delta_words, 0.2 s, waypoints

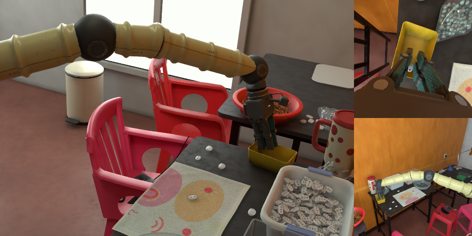R 328 696 1236, 29 94 -20, -56 0 -83, 14. Camera 764, 3 45 89, 100 -7 0

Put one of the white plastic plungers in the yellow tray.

R down 27 tipaway 0 close 5
